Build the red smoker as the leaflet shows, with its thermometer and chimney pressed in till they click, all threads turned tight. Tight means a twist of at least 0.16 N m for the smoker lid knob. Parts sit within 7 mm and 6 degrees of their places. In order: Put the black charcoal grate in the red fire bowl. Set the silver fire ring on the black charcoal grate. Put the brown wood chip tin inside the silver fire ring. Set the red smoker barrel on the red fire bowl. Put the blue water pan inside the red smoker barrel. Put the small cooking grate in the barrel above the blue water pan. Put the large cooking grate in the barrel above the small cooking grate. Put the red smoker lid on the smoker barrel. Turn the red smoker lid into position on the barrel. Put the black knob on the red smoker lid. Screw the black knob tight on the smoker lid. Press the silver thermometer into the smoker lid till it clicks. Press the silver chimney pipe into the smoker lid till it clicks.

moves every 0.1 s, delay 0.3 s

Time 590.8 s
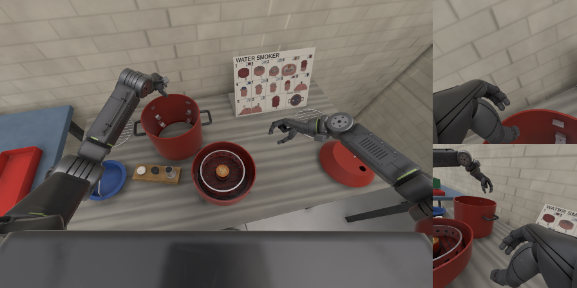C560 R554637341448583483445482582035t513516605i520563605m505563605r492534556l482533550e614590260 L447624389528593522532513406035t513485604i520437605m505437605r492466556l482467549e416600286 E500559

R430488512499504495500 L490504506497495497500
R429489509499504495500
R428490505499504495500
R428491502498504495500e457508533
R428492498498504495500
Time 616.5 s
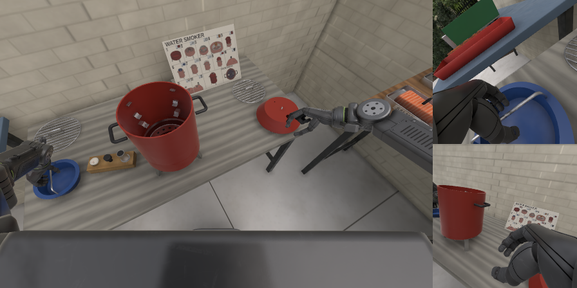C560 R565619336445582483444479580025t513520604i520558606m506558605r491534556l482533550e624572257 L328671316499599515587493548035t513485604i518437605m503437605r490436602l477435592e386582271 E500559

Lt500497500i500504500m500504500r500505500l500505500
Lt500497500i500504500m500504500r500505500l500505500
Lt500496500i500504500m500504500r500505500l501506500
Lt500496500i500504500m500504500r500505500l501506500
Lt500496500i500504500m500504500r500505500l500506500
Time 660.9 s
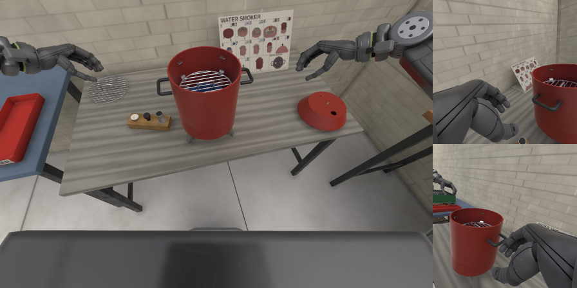C560 R564579356445582484445479581026t512520604i518558605m503559605r489559603l477561592e619561274 L415579356557582507483520404028t513481605i518440606m503441605r489440602l477438592e373548257 E500559

R500500499
hold
hold
R499500499
hold
R499500499
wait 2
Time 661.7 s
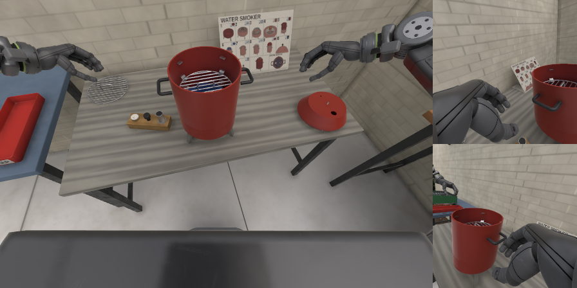C560 R565579356445582483444479581026t512520604i518558605m503559605r489559603l477561592e619561274 L415579356557582507483520404028t513481605i518440606m503441605r489440602l477438592e373548257 E500559

B502502499
B507508495
B514517490
B522527484
B529534480
B534540476
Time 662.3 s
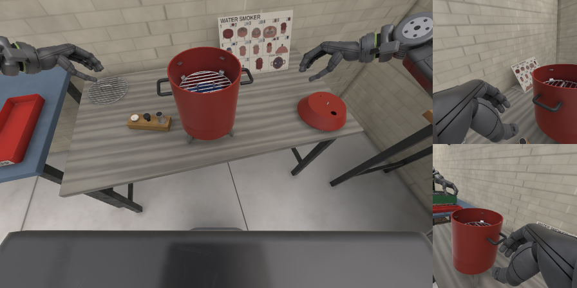C560 R565579356445582483444479580026t512520604i518558605m503559605r489559603l477561592e618562275 L415579356557582507483520404028t513481605i518440606m503441605r489440602l477438592e372548258 E500559

B538545473
B541548471
B542550470
B541549470
B540547471
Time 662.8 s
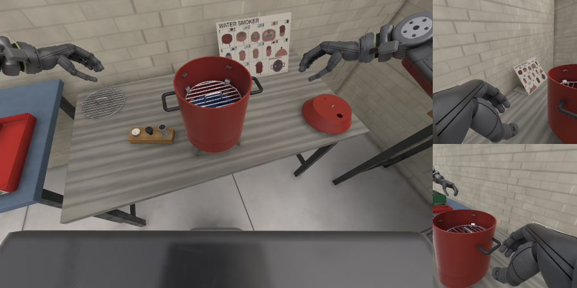C560 R565579356445582483444479581026t512520604i518558605m503559605r489559603l477561592e617562275 L415579356557582507483520404028t513481605i518440606m503441605r489440602l477438592e371548261 E500559

B537543474
L502498498 B532538477
B526531481
B520524486
B512515491
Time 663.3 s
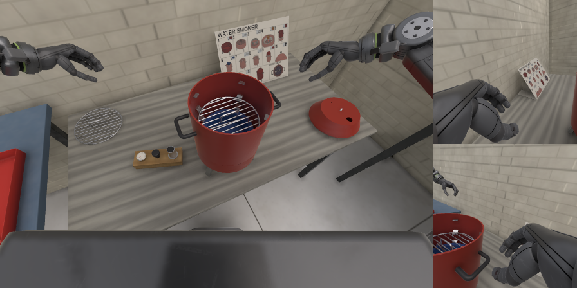C560 R565579356446582483444480581026t512520604i518558605m503559605r489559603l477561592e619561274 L416580356557582507483520404028t513481605i518440606m503441605r489440602l477438592e372548259 E500559

B505506496
hold
hold
hold
hold
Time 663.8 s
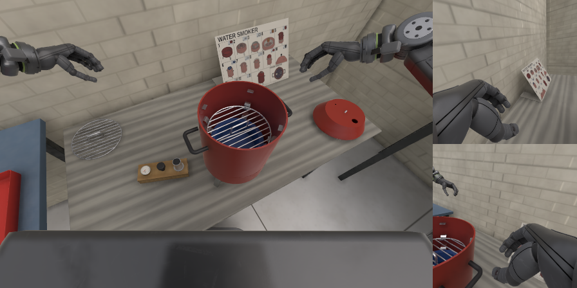C560 R566579355446582483444480581026t512520604i518558605m503559605r489559603l477561592e621561272 L416580355557582507483520404028t513481605i518440606m503441605r489440602l477438592e374548256 E500559

hold
hold
hold
hold
hold
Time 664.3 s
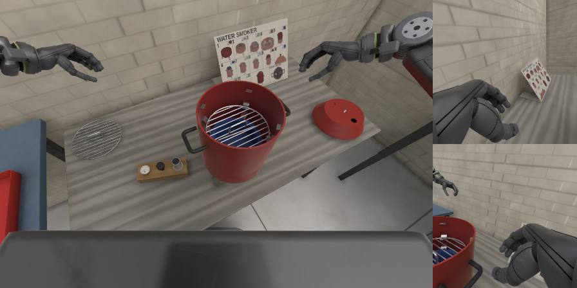C560 R565579356445582483444479581026t512520604i518558605m503559605r489559603l477561592e619561274 L415579356557582507483520404028t513481605i518440606m503441605r489440602l477438592e373548257 E500559

hold
hold
L495506499500498501500t500503500i500497500m500497500r500497500l500497500
L490514499500496502500
L481526500501493503500i500498500
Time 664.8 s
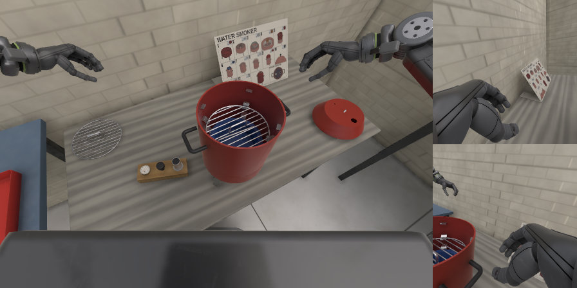C560 R565579356445582483444479581026t512520604i518558605m503559605r489559603l477561592e619561274 L415579356557582507483520404028t513481605i518440606m503441605r489440602l477438592e373548257 E500559

L473536501501490505500
L467543502501487506500
L464548502501486507500
L463551502501485507500
L462552503502485507500
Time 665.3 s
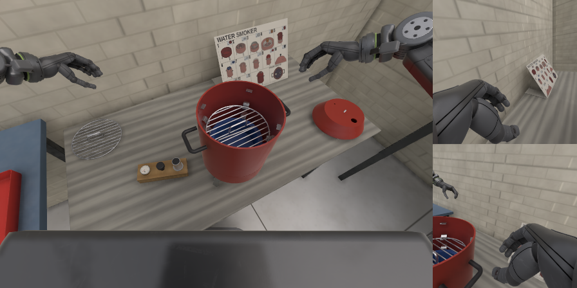C560 R565579356445582483444479581026t512520604i518558605m503559605r489559603l477561592e619561274 L408589357553584512490520403033t513484605i518438606m503438605r489437603l477435592e372550255 E500559

L463552503502485508500
L462552503502485508500
L462552502501485508500
L462552502501485507500
L462553503501485507500
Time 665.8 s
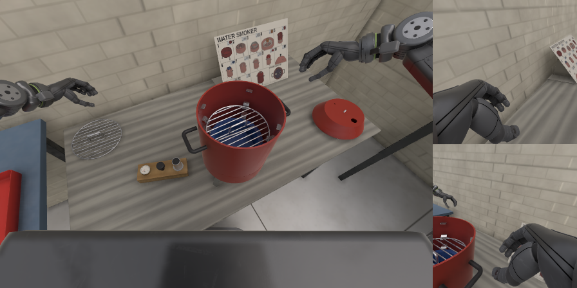C560 R565579356445582483444479581026t512520604i518558605m503559605r489559603l477561592e619561274 L394608359542588523507522403033t513484605i518438606m503438605r489437603l477435592e373553255 E500559

L462553503502485508500
L462553503502485508500
L462552504501485508500
L463550504501485507500
L466546503501486506500e519541516
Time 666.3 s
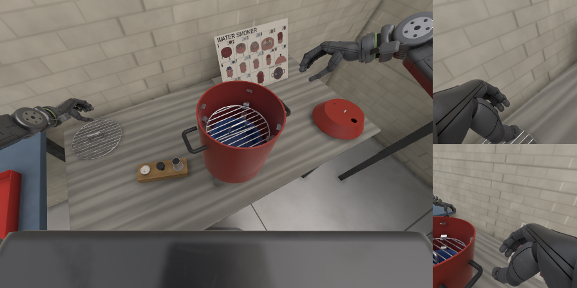C560 R565579356445582483444479581026t512520604i518558605m503559605r489559603l477561592e619561274 L378630360527591532525525407033t513484605i518438606m503438605r489437603l477435592e375559260 E500559

L473538502501489505500e519539510
L480528500501492504500e516533508
L488517499e511520505
Le506510504
hold
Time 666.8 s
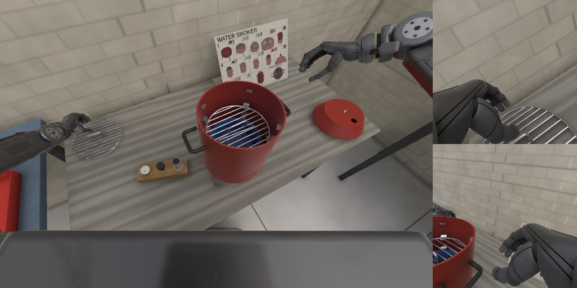C560 R565580356445582483444479581026t512520604i518558605m503559605r489559603l477561592e619561274 L363650362512592537540529413033t513484605i518438606m503438605r489437603l477435592e381574267 E500559

L499500499500499500500
L500499499
Le501501501
hold
hold
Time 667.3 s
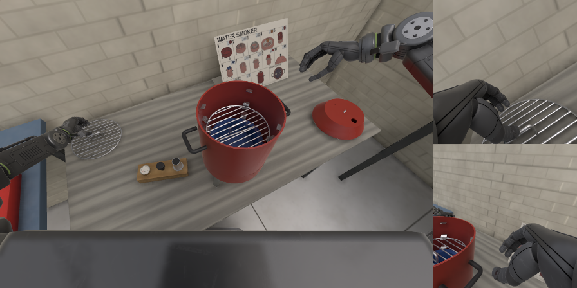C560 R565579356445582483444479581026t512520604i518558605m503559605r489559603l477561592e619561274 L360655362508592538543531415033t513484605i518438606m503438605r489437603l477435592e383579268 E500559

hold
hold
L501505501
L502510502501500501500e512526497
L502517501e520541496
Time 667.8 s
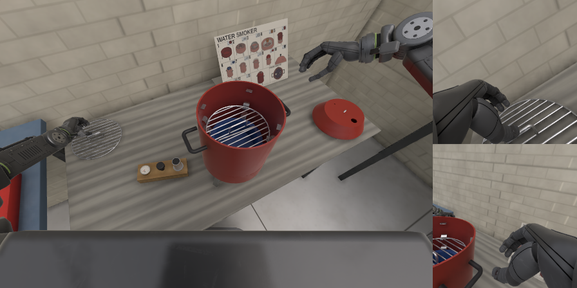C560 R565579356445582483444479581026t512520604i518558605m503559605r489559603l477561592e619561274 L359655362508592538544531415033t513484605i518438606m503438605r489437603l477435592e383579268 E500559

L499522498e528546497
L497523496500499500500e529540502
L497521495e527530507
L499516497
L500512498
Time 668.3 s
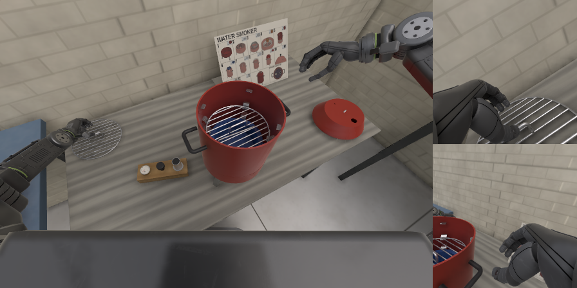C560 R565579356445582483444479581026t512520604i518558605m503559605r489559603l477561592e619561274 L360660364508592538543531415033t513484605i518438606m503438605r489437603l477435592e391593267 E500559

L501508499
hold
hold
hold
L500498499
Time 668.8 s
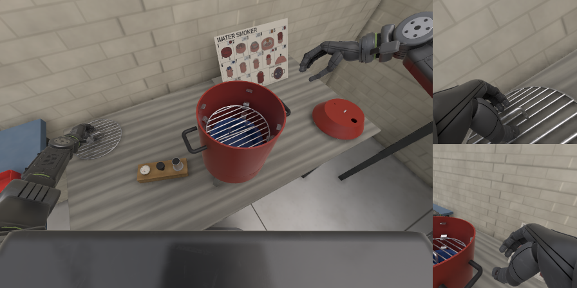C560 R565579356445582483444479581026t512520604i518558605m503559605r489559603l477561592e619561274 L359667363508592538544531416033t513484605i518438606m503438605r489437603l477435592e397598270 E500559

hold
hold
hold
Lt500494500i500506500m500505500r500506500l500506500
hold
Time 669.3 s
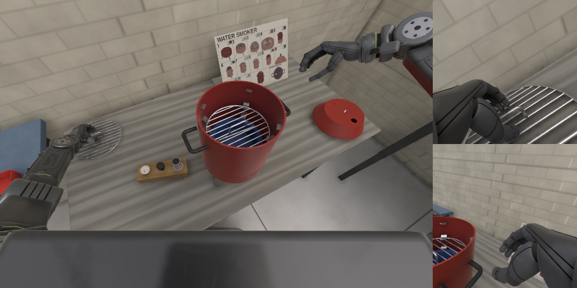C560 R565579356445582483444479581026t512520604i518558605m503559605r489559603l477561592e619561274 L359667363507592538544531416033t513484605i518438606m503438605r489437603l477435592e398598270 E500559

Lt500494500i500507500m500505500r500506500l500505500
Lt500495500i500507500m500505500r500506500l500505500
Lt500496500i500507500m500505500r500506500l500505500
Lt500496500i500507500m500505500r500506500l501505500
Lt500495500i500507500m500505500r500506500l501505500
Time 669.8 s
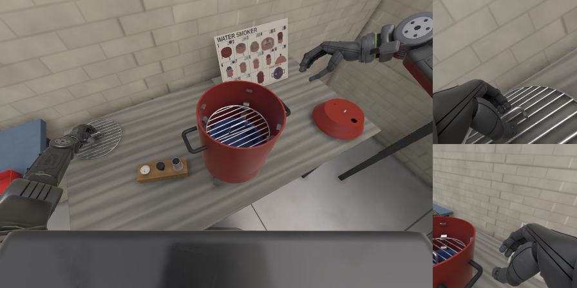C560 R565579356445582483444479581026t512520604i518558605m503559605r489559603l477561592e619561274 L359667363507592538544531416019t513477605i518446606m503444605r489445603l476442592e398598270 E500559

Lt500495500i500507500m500505500r500506499l500505500
Lt500495500m500505500r500506499l500505500
Lt499495500i499502499m500505500r500505500l500505500
Lt499495500i499501499m500505500l500505500
Li500501499r500503500l500505500
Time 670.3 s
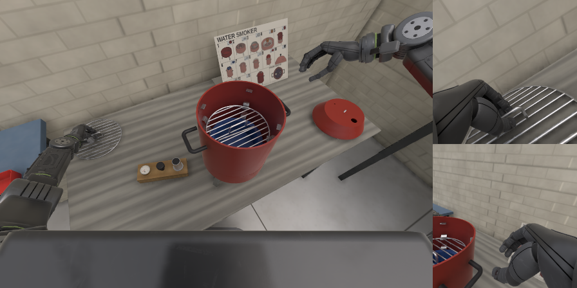C560 R565579356445582483444479581026t512520604i518558605m503559605r489559603l477561592e619561274 L359667363507592538544531416004t513470605i518454607m503452605r489454602l477450592e398598270 E500559

Lt501493497i500508497m500501499r500505500l500507500
Lt502487494i499511496m500501498
Lt502482492i499512495m500502498
Li499509497
hold
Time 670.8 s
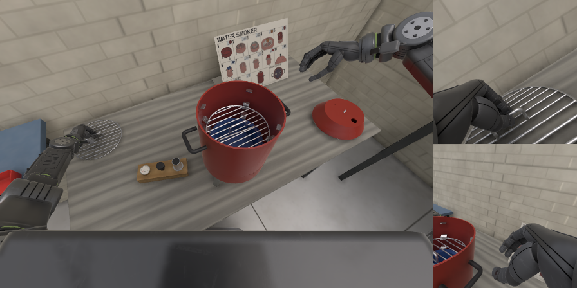C560 R565579356445582483444479581026t512520604i518558605m503559605r489559603l477561592e619561274 L359667363507592538544531416000t512469605i518457606m503457605r489460603l476458592e398598270 E500559

hold
Lt502488496i499507498m500499501
Ll502501499
hold
Ll501501500
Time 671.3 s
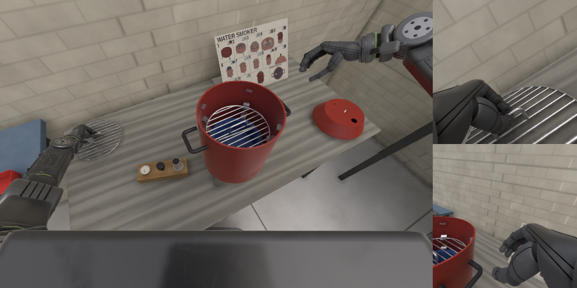C560 R565579356445582483444479581026t512520604i518558605m503559605r489559603l477561592e619561274 L360667363507592538544531416000t512467604i518457606m503458603r489461603l476460592e398598270 E500559

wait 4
L500497499
hold
hold
hold
L500492499
L500485499
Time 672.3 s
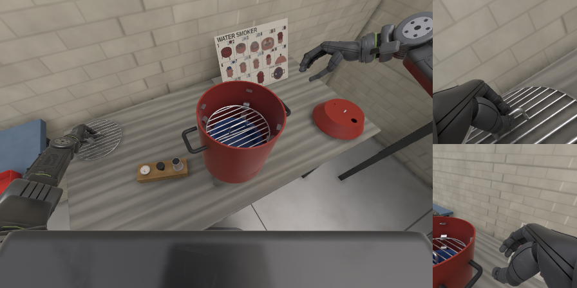C560 R565579356445582483444479581026t512520604i518558605m503559605r489559603l477561592e619561274 L359667363507592538544531416000t513468605i518458605m503457604r489462603l476460592e398598270 E500559

L501476500
L502470499t502486495r501502499
L505468498500501499500t502484494m500500499e471469488
L507469497500502499500t502483493i499508497m500501499
L509468499500503499500t502482493i499509497
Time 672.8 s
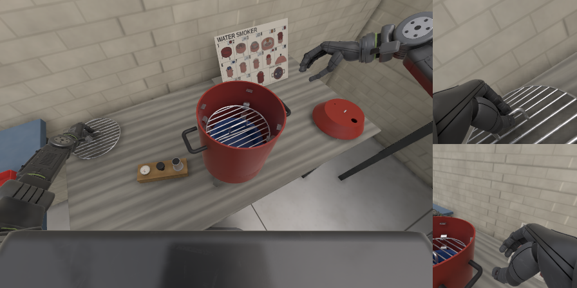C560 R565579356445582483444479581026t512520604i518558605m503559605r489559603l477561592e619561274 L359663363507592538544531416000t513468605i518458605m503457604r489461603l476460592e393595267 E500559

L511462502500504500500
L516454504500506500500
L520446506500508500500
L523442507500509500500
L524441507500510500500
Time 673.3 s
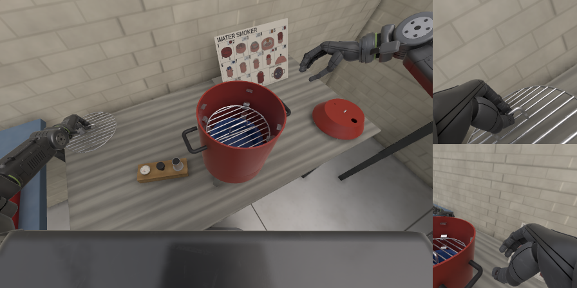C560 R565579356445582483444479581026t512520604i518558605m503559605r489559603l477561592e619561274 L362650364509592538541531414000t513467604i517457606m503458603r490462602l476460592e385586261 E500559

L524441507500510500500
L524441507501510500500
L524442507501510499500
L524441507500510499500
L524441507500510499500
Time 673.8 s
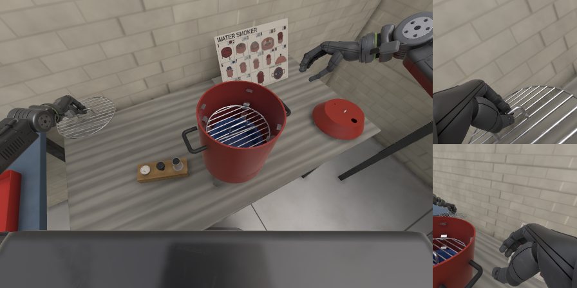C560 R565579356445582483444479581026t512520604i518558605m503559605r489559603l477561592e619561274 L370628367513592536530531410000t513467604i517457606m503458603r490462602l476460592e378576258 E500559

L525441506500510500500
L525442505500509500500
L526442502500509500500
L528443500500509500500t501485494i499511496l501501499
L530444496501509500500
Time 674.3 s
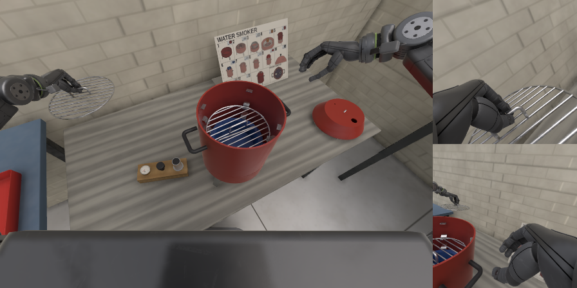C560 R565579356445582483444479581026t512520604i518558605m503559605r489559603l477561592e619561274 L380604370518592534517531406000t513467604i517457606m503458603r490462602l476460592e376568259 E500559

L531446493501509500500
L533450487500509500500
L536453480500508499500
L537460473500507499500
L537470465
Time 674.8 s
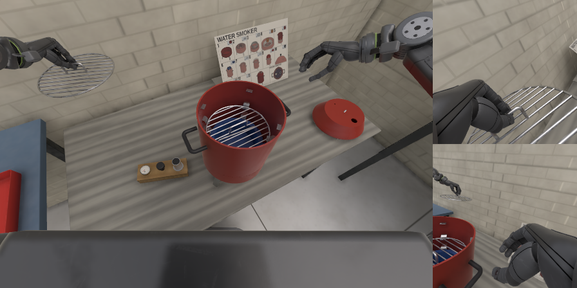C560 R565579356445582483444479581026t512520604i518558605m503559605r489559603l477561592e619561274 L392581370522592532505531405000t513467604i516457606m503458603r490462602l476461592e376564261 E500559

L534480464500503500500
L527489467
L518496476
L509499486
hold
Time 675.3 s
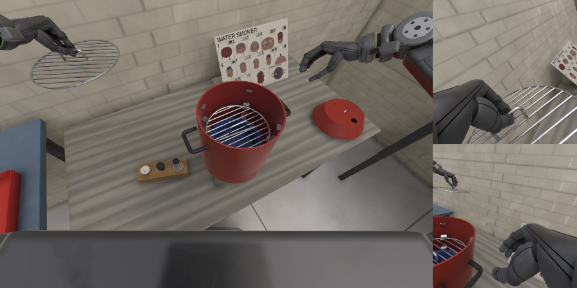C560 R565579356445582483444479581026t512520604i518558605m503559605r489559603l477561592e619561274 L407566360525592530497532405000t513467604i516457606m503458603r490462602l476461592e373558257 E500559

hold
hold
hold
hold
hold
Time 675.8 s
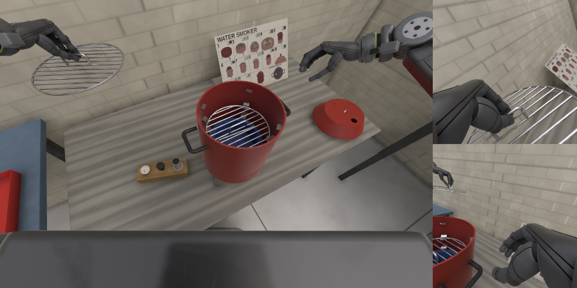C560 R565579356445582483444479581026t512520604i518558605m503559605r489559603l477561592e619561274 L412565354525592529496531405000t513467604i516457606m503458603r490462602l476461592e372554252 E500559

hold
L500499498
hold
hold
hold
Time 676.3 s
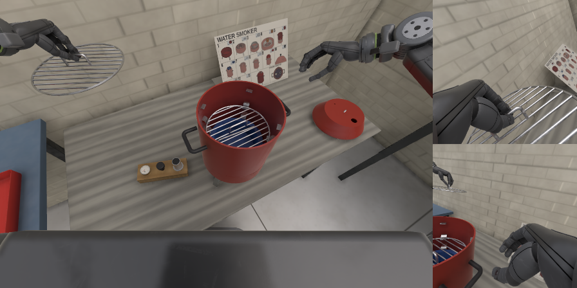C560 R565579356445582483444479581026t512520604i518558605m503559605r489559603l477561592e619561274 L411565354525592529496531405000t513467604i516457606m503458603r490462602l476461592e372554252 E500559

B500498501
B499493504
B498485508
B498476512
B498469516
